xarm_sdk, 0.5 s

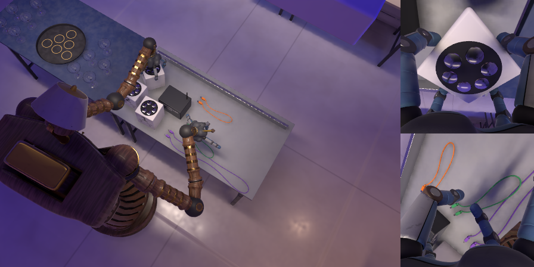R 579 -437 978, 49 -19 -85, -81 27 -53, 24, tips 0 -22 179, 146 0 157, 0 22 179, -146 0 157. L 834 99 937, -2 1 -100, -75 66 2, 133, tips 0 82 179, 78 4 179, -1 -71 179, -75 5 179. Base. Camera -127 -674 2877, 33 12 -93, 47 -88 5
right.set_servo_cartesian([579.0, -437.1, 978.5, -148.1, -1.3, -109.2])
right.set_gripper_position(103)
right.move_thumb(0.0, -21.6, 178.8)
right.move_index(146.3, 0.0, 157.2)
right.move_middle(0.0, 21.7, 178.7)
right.move_ring(-146.3, 0.0, 157.2)
left.set_servo_cartesian([833.8, 99.2, 936.6, 178.9, -0.2, -131.3])
left.set_gripper_position(579)
left.move_thumb(0.0, 81.7, 178.7)
left.move_index(77.7, 3.6, 178.9)
left.move_middle(-0.6, -71.0, 179.2)
left.move_ring(-75.0, 5.0, 178.5)
base.move(0.0, 0.0, 0.0)

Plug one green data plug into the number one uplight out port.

right.set_servo_cartesian([579.5, -437.4, 977.5, -148.2, -1.3, -109.2])
right.set_gripper_position(104)
right.move_thumb(0.0, -21.4, 179.2)
right.move_index(147.0, 0.0, 157.2)
right.move_middle(0.0, 22.0, 178.8)
right.move_ring(-147.0, 0.0, 157.2)
left.set_servo_cartesian([853.8, 100.8, 937.7, 180.2, 0.0, -138.9])
left.set_gripper_position(515)
left.move_thumb(0.0, 65.2, 177.4)
left.move_index(53.2, 2.2, 175.9)
left.move_middle(0.0, -48.9, 175.3)
left.move_ring(-50.9, 3.0, 175.1)
base.move(0.1, -0.1, 0.0)
